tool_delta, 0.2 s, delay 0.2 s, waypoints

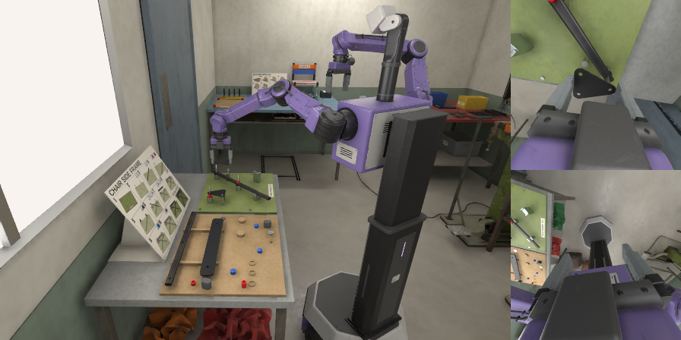R 388 238 1455, 0 100 0, 88 0 47, 94. L -165 585 1396, 0 100 0, -100 0 0, 78. Base. Camera 702, 0 41 91, 100 -1 0

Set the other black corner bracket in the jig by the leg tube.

R500500500 L500500508500499501490 B500500500
